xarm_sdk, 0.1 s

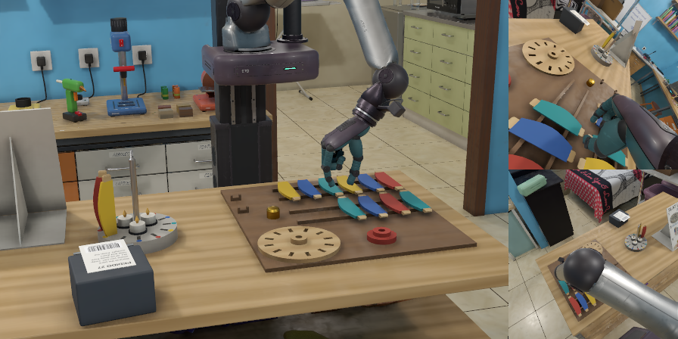R 558 93 61, 1 0 -100, 1 -100 0, 15, tips 15 26 124, 15 68 125, 6 43 74, -10 40 66, -22 39 60. Base. Camera 1966 -395 561, -93 20 -30, 21 98 -3
arm.set_servo_cartesian([557.8, 93.1, 60.9, 179.9, -0.3, 0.5])
arm.set_gripper_position(130)
arm.move_thumb(15.1, 26.0, 124.2)
arm.move_index(15.0, 68.1, 125.3)
arm.move_middle(6.2, 43.1, 74.3)
arm.move_ring(-10.2, 40.2, 66.0)
arm.move_little(-21.6, 39.1, 59.7)
base.move(0.0, 0.0, 0.0)

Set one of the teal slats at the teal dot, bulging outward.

arm.set_servo_cartesian([558.0, 93.0, 30.0, 179.9, -0.3, 0.5])
arm.set_gripper_position(124)
arm.move_thumb(15.2, 25.4, 124.2)
arm.move_index(15.0, 68.0, 125.4)
arm.move_middle(6.2, 43.3, 74.6)
arm.move_ring(-10.3, 40.4, 65.4)
arm.move_little(-21.3, 39.0, 59.1)
